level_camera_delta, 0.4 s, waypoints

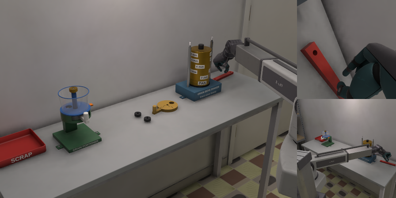R 406 723 1844, 37 86 35, -70 0 71, 2, tips 16 32 120, 16 62 121, 6 35 85, -9 31 77, -18 32 69. Camera 765, 0 44 90, 100 0 0

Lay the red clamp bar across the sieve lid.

R499507498500500500510t499495502i499506502m500501502r500500501l500501503
